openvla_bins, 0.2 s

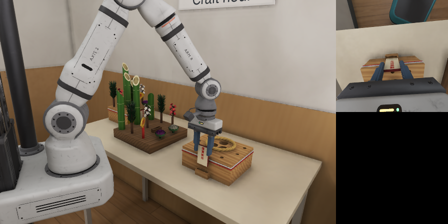R 124 134 861, -3 95 31, -74 -23 63, 43. Base. Camera 507, 1 -95 -31

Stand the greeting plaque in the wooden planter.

128 132 129 128 128 128 77 128 128 128
